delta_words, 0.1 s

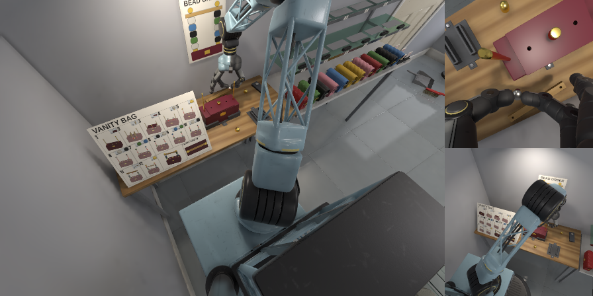R 38 677 781, 1 98 -19, -100 2 3, 9, tips 0 -19 160, 30 94 176, 0 13 160, -30 97 176. Camera 799, 0 86 51, 100 0 0

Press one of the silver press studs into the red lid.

R left 51 up 13 near 31 tipnear 1 cw 4 close 9t500521486i500501500m500471479r500499500
